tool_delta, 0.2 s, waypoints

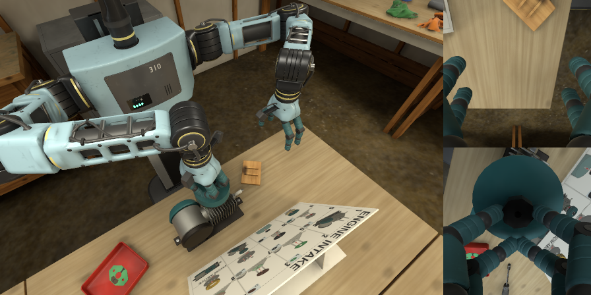R -73 492 253, 0 100 0, 88 -1 -48, 24, tips 19 -19 130, 19 21 131, -19 5 127, -19 -6 127. L 137 508 440, 0 100 0, -54 0 84, 100, tips 19 58 131, 19 -58 131, -19 -58 131, -19 58 131. Base. Camera 723, -5 79 61, 100 7 0

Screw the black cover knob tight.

R503489499500501575484t500515495i500475489m500490494r500510495 L500500500500500500499t500501500i500499500m500500500r500501500 B501500500
